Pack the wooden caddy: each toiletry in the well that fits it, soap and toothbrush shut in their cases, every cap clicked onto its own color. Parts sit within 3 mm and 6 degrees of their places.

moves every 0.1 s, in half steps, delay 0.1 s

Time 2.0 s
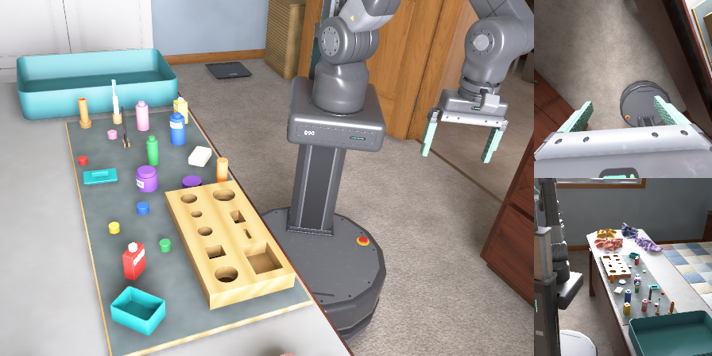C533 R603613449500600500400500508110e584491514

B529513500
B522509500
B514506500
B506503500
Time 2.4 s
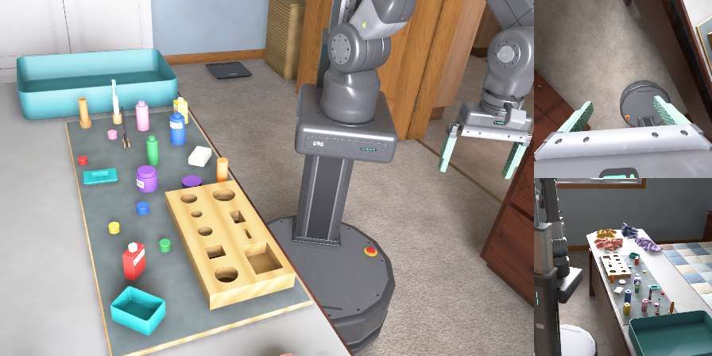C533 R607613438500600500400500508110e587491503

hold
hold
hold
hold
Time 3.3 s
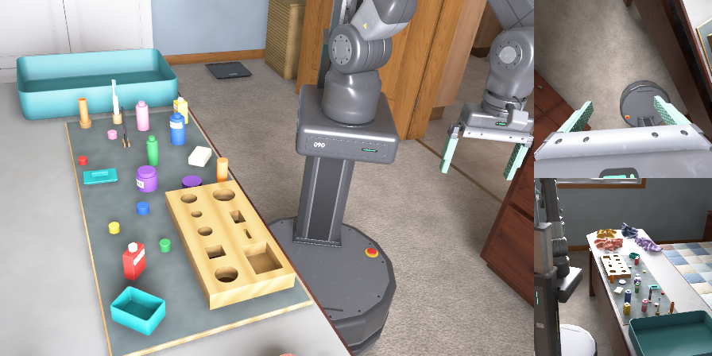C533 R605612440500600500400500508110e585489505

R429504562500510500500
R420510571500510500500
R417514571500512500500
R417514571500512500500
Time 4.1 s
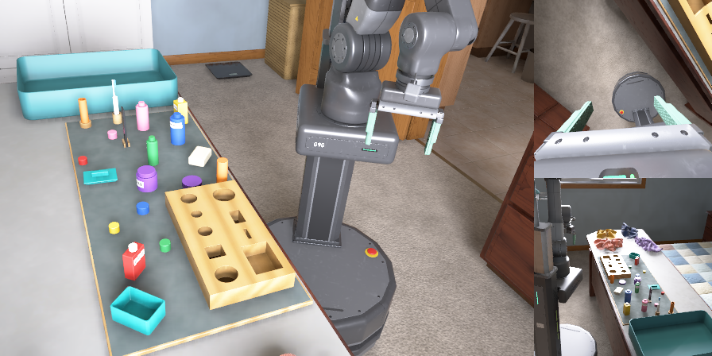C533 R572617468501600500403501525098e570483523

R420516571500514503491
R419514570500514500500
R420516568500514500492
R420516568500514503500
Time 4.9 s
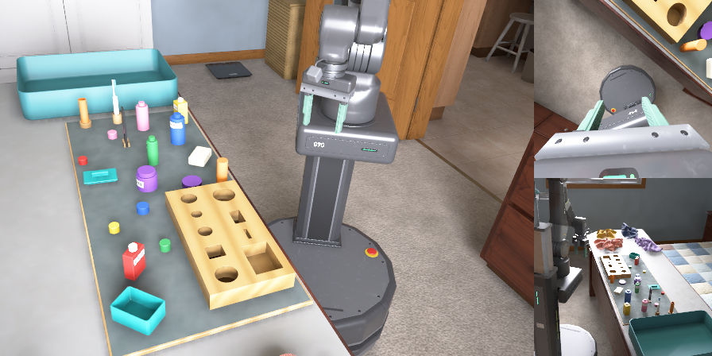C533 R537624499501600500411501545058e560482529

R417516569500514503491
R418516567500514503500
R419516570502514501500
R417516569502516501500
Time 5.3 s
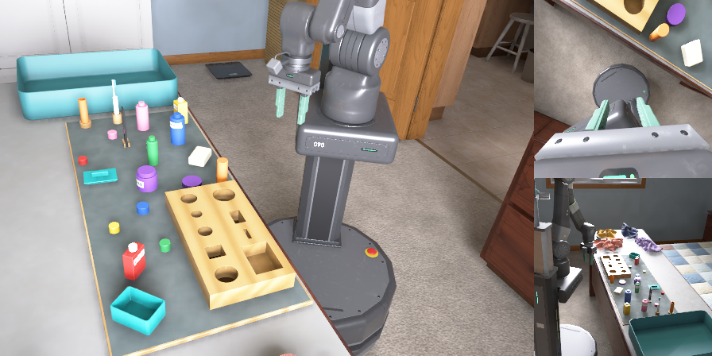C533 R519628514501600499416501555049e549483526

R417516569502516501500
R416516570502514501500
R416516570502514501500
R417516569503514502500
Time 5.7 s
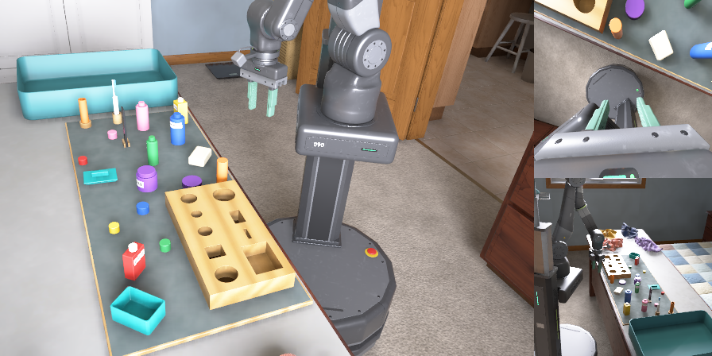C533 R501631529501600499423502564049e532487528

R417516569503514502500
R416516570502514501500
R416516570502514501500
R417516569502512501500
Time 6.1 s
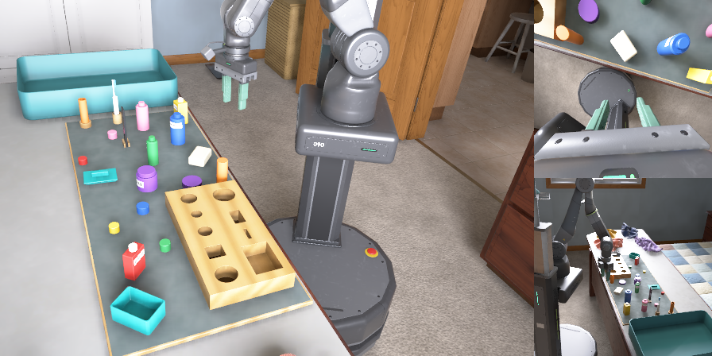C533 R484635545501600499431501572049e517492535

R417516569502512501500
R417516569500512503500
R419514570502512501500
R419516570502512501500
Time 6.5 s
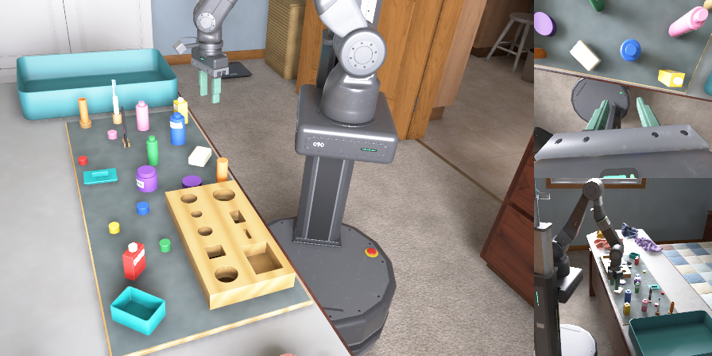C533 R466639560500600499438501578049e504499544

R421516566502510501500
R435518557502508501500
R450518543
R469514527
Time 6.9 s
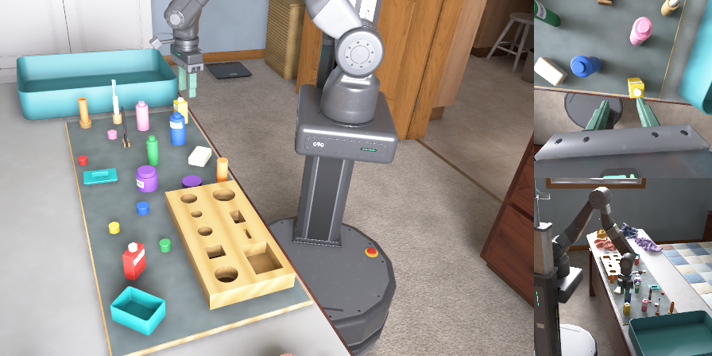C533 R450643574501600500443500582049e494507552

R482510514
R494508505
R497506500
hold
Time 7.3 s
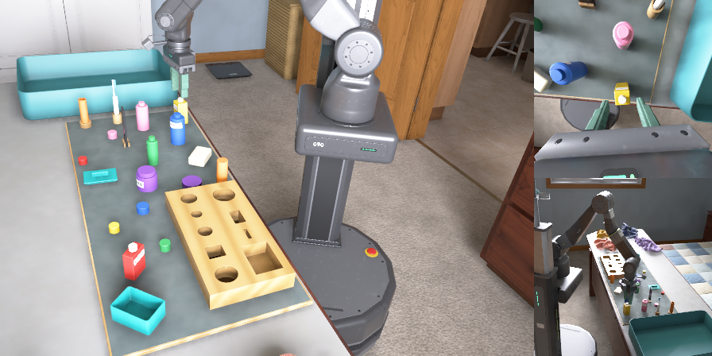C533 R446645577500600500443500582049e492510553

hold
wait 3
R504498498
hold
hold
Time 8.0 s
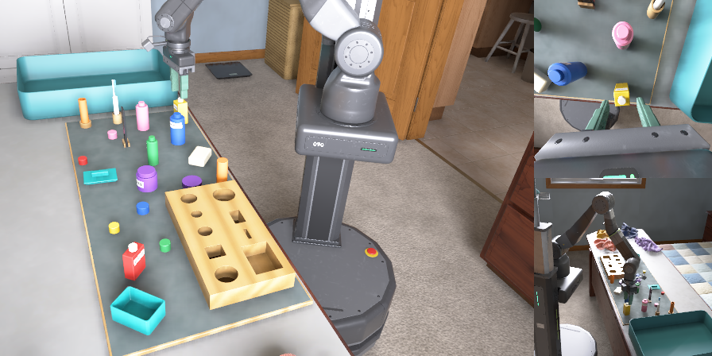C533 R446645577500600500443500582049e492509553

hold
R503512500
R503526500500502500500
R504538498
R503544500
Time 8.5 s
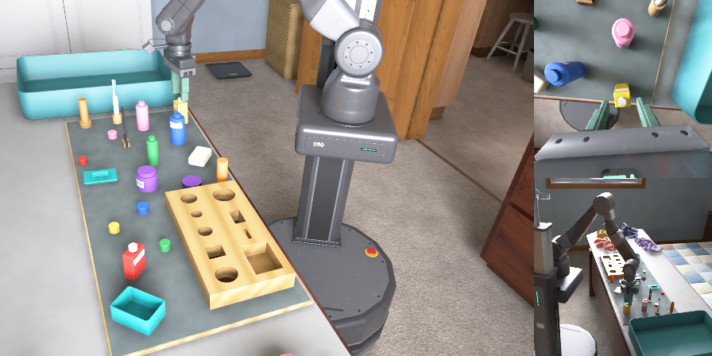C533 R446649577500600500444500583049e489513553

R503538500
R501524498
R502510497
R501502498
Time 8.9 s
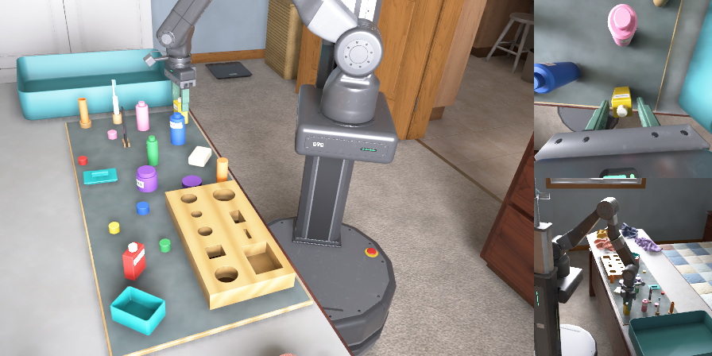C533 R447657577500600500444500583049e485516554

hold
R501498498500500500478
hold
hold
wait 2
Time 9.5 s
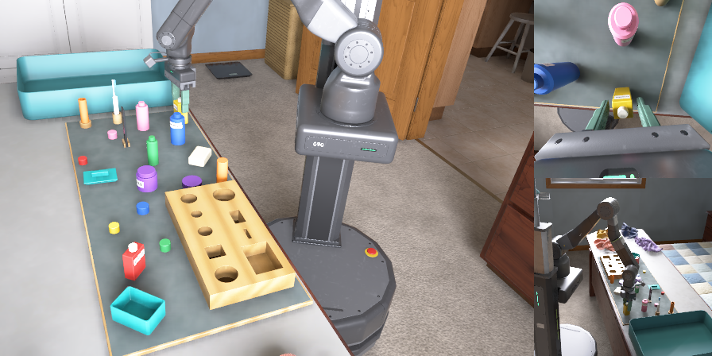C533 R447657577500600500444500583032e485517554

hold
hold
R503500500500500500495
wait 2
R503474500
R503446500
R501418498500502500500
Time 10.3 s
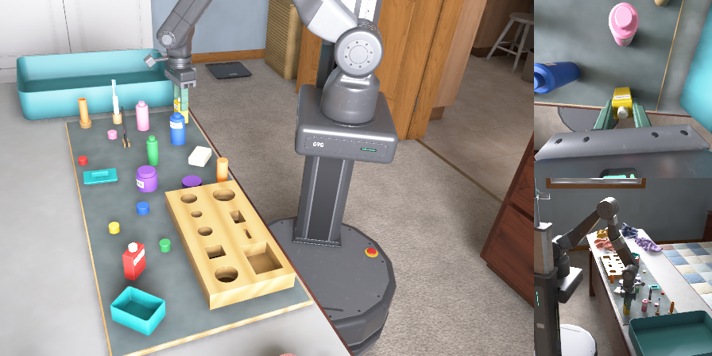C533 R447653577500600500444500583031e489513554

R501402496
R503396485500502500500
R509402470500502500500
R517426441500504500500
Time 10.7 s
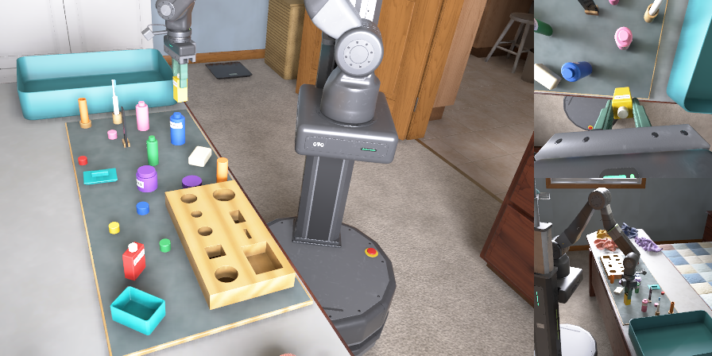C533 R447632575500600500445500584031e503500550

R524456414
R527486399500502500500
R530504396500504500500
R530512396
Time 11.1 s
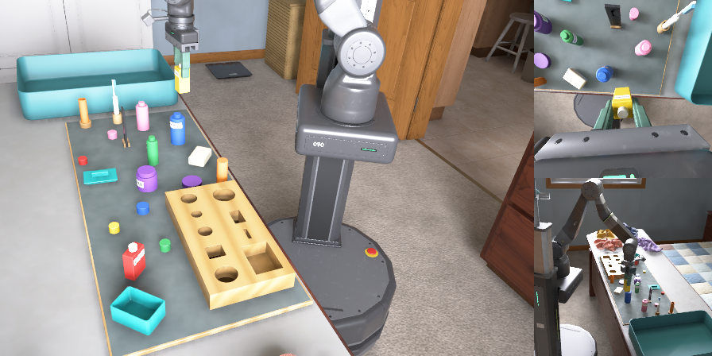C533 R452624556500600500447500585031e511495539

R530512396499504502500
R530512396499504504500
R530512396
R529512398500502503500
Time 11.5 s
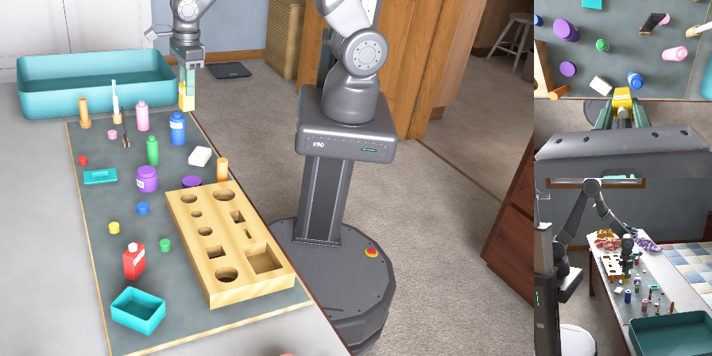C533 R459627533498600501450498586031e515494528

R529512398500504503500
R530512396500504503500
R529512398499504504500
R529512398499504504500
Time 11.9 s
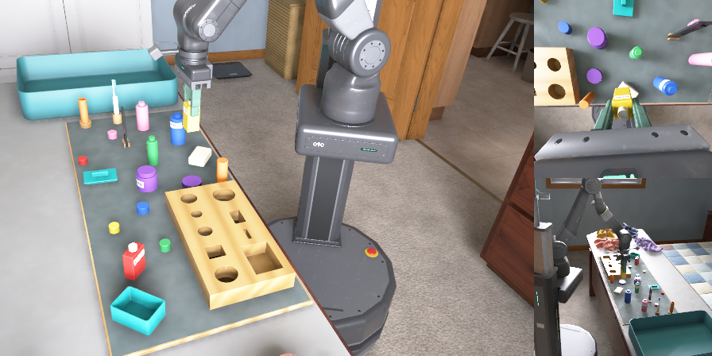C533 R465630511496600502452496588031e518495516

R529512398500504503500
R527512396500502503500
R529514398499502504500
R529512398499504504500
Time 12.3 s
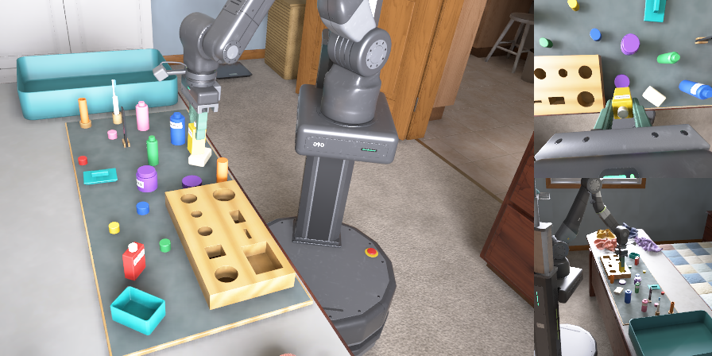C533 R471633488493600503454494589031e522497503

R529512398499504504500
R529512398499502504500
R529512398500502503500
R527510399500504503500
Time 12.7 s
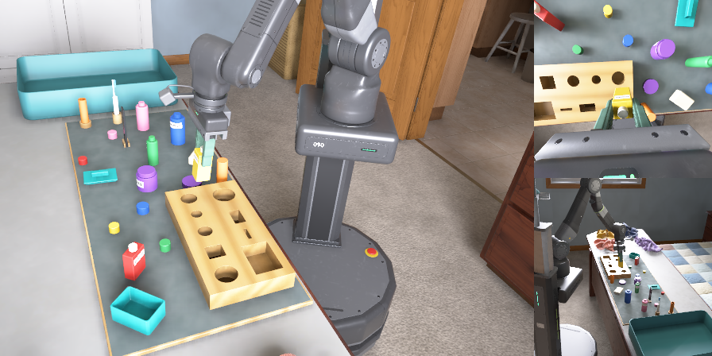C533 R477636465490599504457492590031e526502490

R527510399
R530510399499502502500
R530512399498502503500
R528514402499502502500
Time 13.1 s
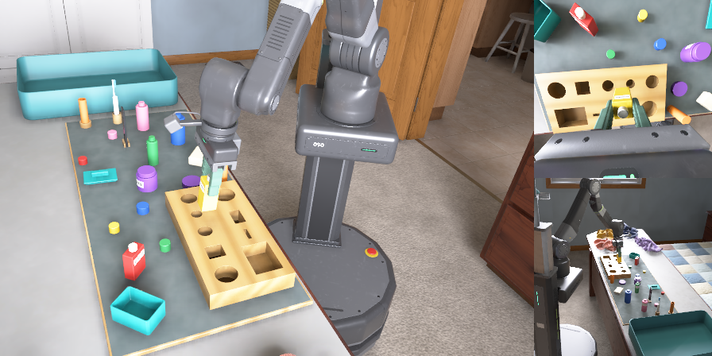C533 R483639443489599505459491591031e530509478

R526516408500502500500
R521520432
R515520459
R507512483
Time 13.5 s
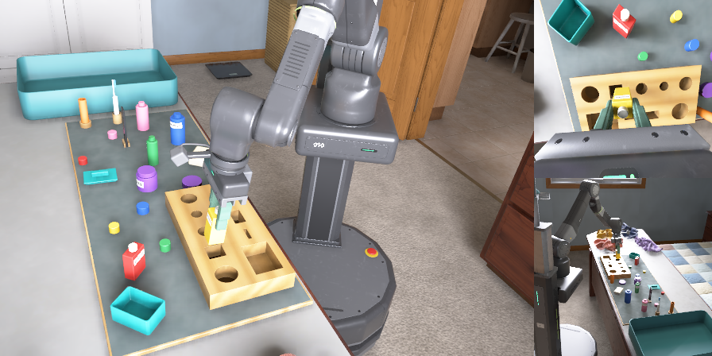C533 R488643425488599505460490591031e533516469

hold
hold
hold
hold
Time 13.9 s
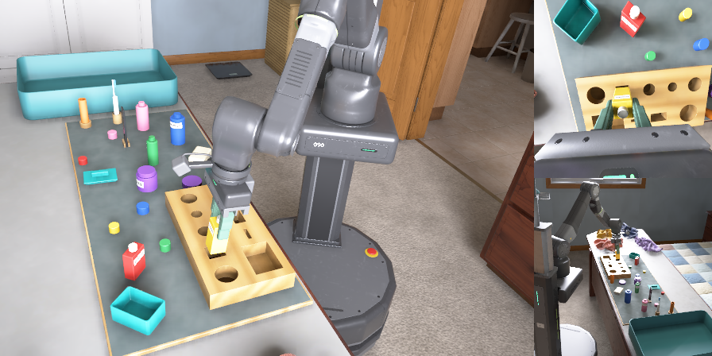C533 R488645424488599505460491591031e533516468

hold
R500498503
R499496504
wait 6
R502504501
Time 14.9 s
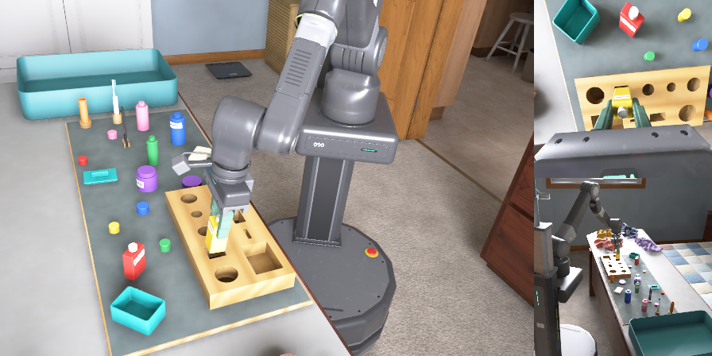C533 R488644424488599505460491591031e533516468

R500510503
R500512503499502502500
R502508501
R504504501500500500500
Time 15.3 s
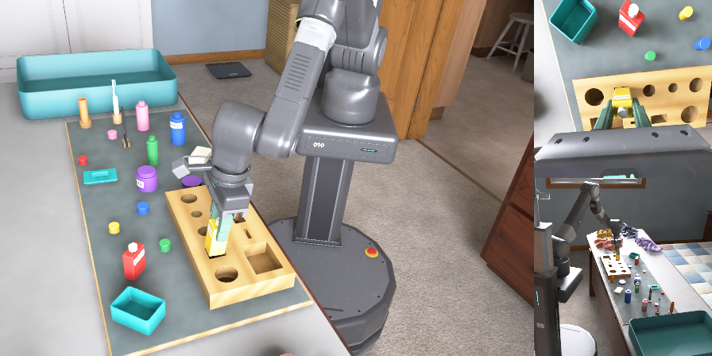C533 R488647424488599505461491592031e532518467

R506502499
R502502501497500493500
R498502503495500487500
R494502505494500484500
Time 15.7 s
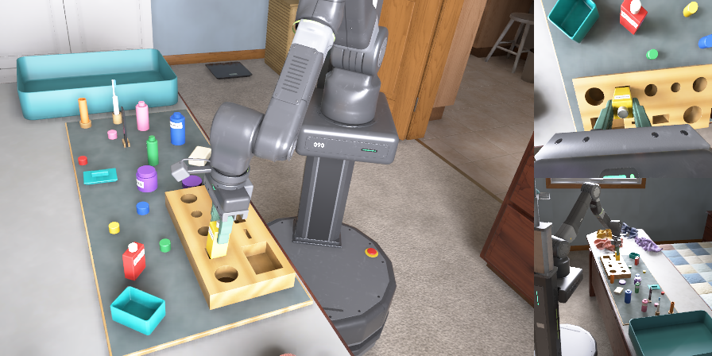C533 R488648424493600503460494592031e530518468

R494506505493500485500
R496516502
R500528503498500496500
R503528500
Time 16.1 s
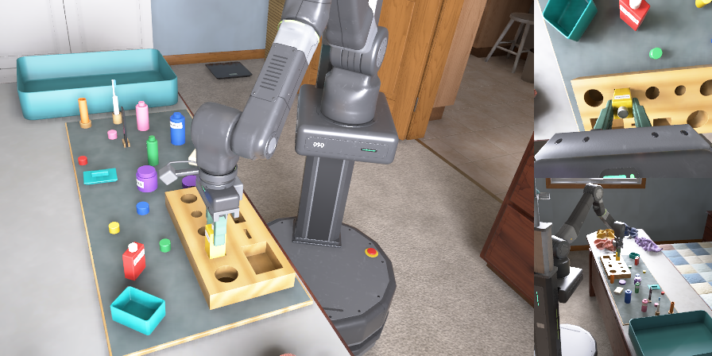C533 R487651425500600500460500592031e527519468

R502520501500500500500
R502510501
hold
hold
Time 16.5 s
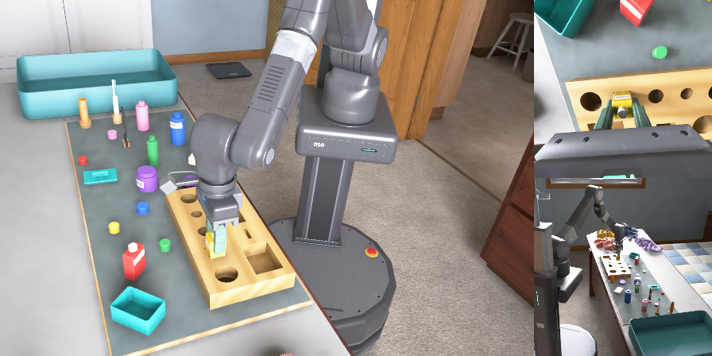C533 R487655424500600500460500592031e526523466

R502498501
hold
hold
hold
R502498501500500500513
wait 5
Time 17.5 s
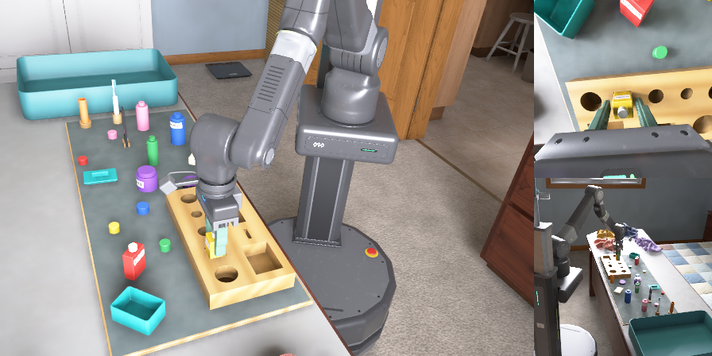C533 R487655424500600500460500592044e526523466

R502492501
R500476503
R497456510
R485442524
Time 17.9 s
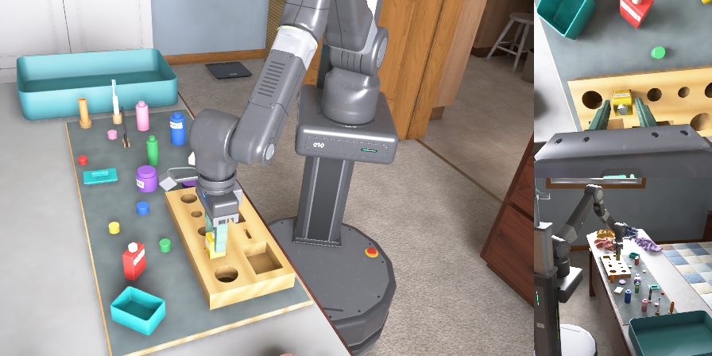C533 R486650425500600500460500592044e527519468

R470444545
R454468565
R444492578500498500509
R441506583
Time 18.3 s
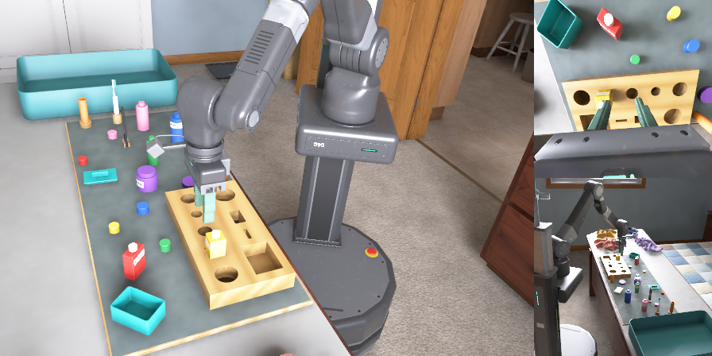C533 R477643438501600500460500591044e522513477

R441508583499498502516
R444508583
R444508583500500500521
R443510584
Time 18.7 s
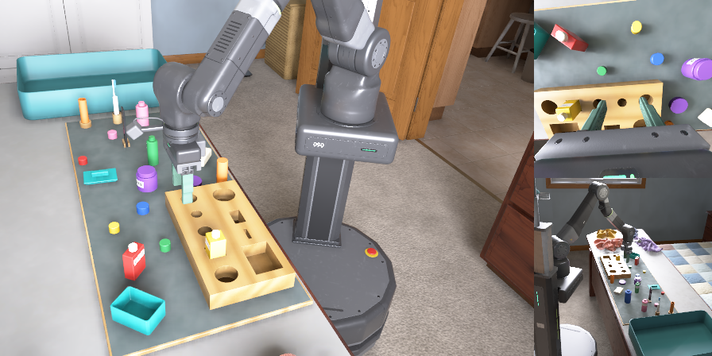C533 R464645456501600499459501591065e512513485

R441510583502498501500
R442508582
R442508582
R442510582
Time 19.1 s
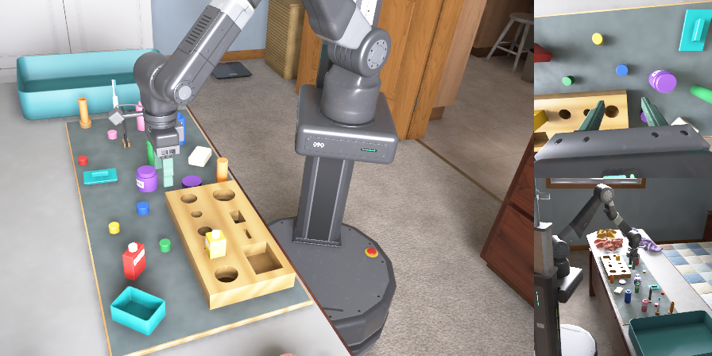C533 R450647474500600500458500591065e502514494

R449512575500498500500
R460514560
R471512541
R484510526
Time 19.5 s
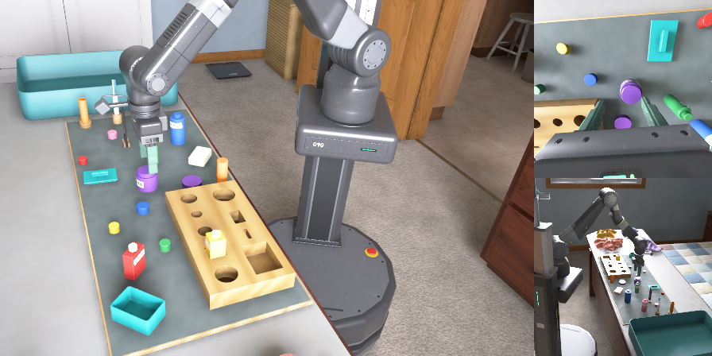C533 R441650487501600500457501590065e495517500

R492510514
R497508508
hold
R502500501
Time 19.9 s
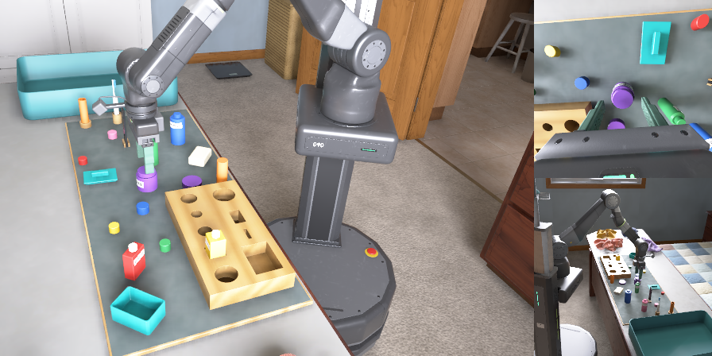C533 R440652489501600500457500590065e493519501

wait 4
R503498500
hold
R503498500
hold
hold
R502516501
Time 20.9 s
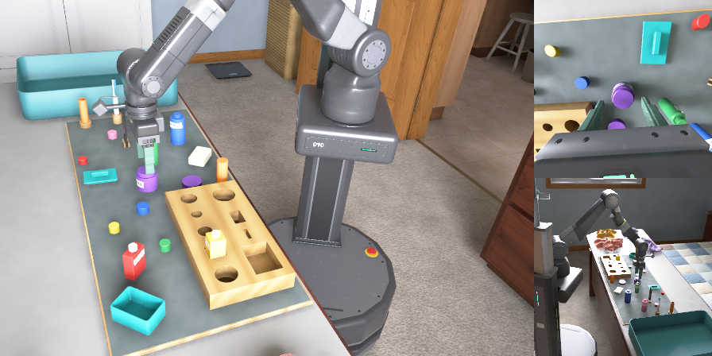C533 R440652489501600500457500590065e493519501

R502534501
R502536501
R502528501
R502516501
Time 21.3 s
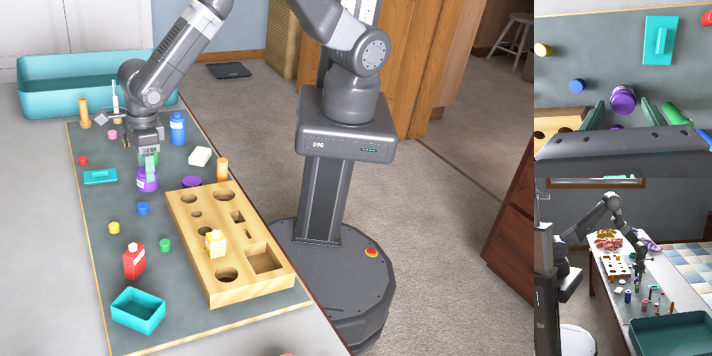C533 R440659489501600500457500590065e490523499

hold
hold
R502498501499500502479
hold
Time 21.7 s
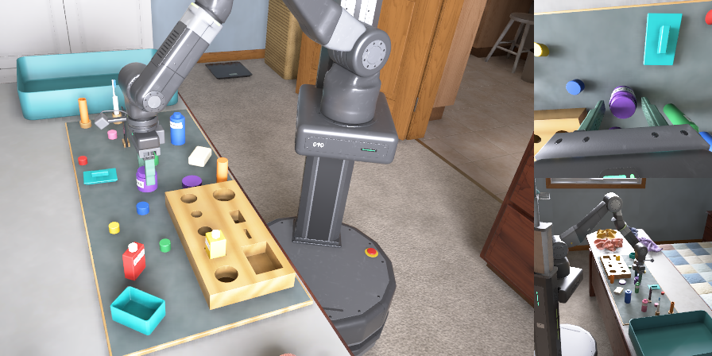C533 R440660489500600500457500590065e490524499

hold
hold
hold
hold
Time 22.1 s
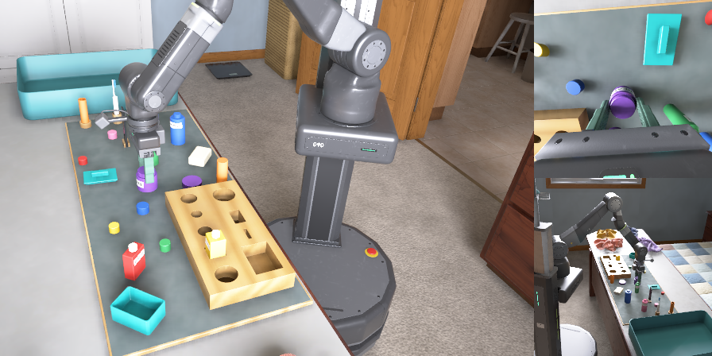C533 R440660489500600499457501590048e490524499

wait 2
R504478501
R510456500
R527440492
R549436486
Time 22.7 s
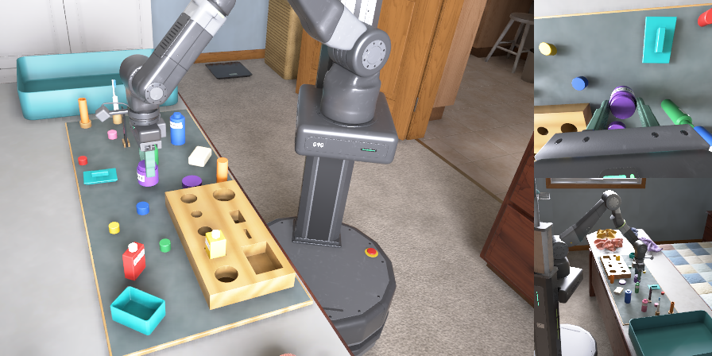C533 R442652488500600499457501590048e494518500

R572450478
R586472473499500504500
R590488471498500506500
R590496471497500505500
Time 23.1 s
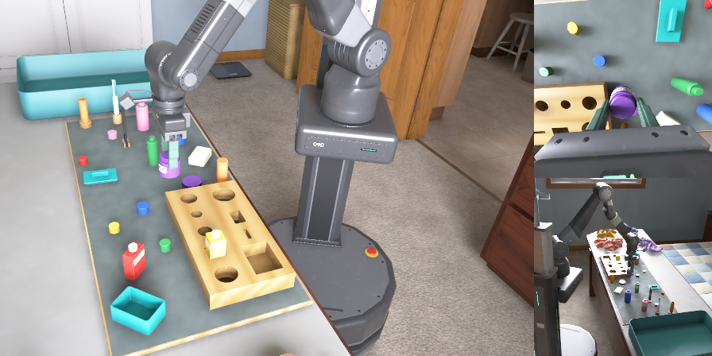C533 R460645482497600499457500590048e508508498

R590500471497500505500
R591500472495500507500
R589502472497500505500
R581506476498500503500
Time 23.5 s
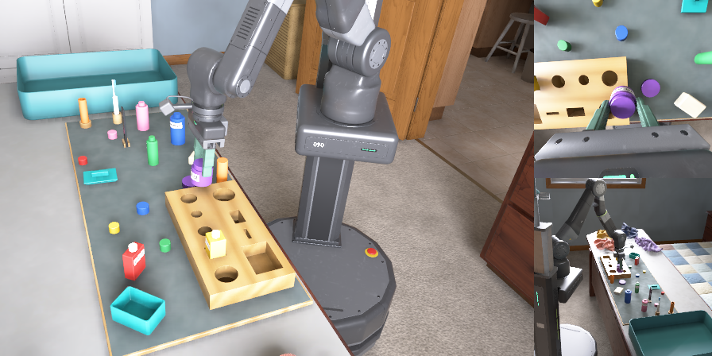C533 R479646476493600496457500590048e519504493

R560510484
R539514491
R518510496
hold
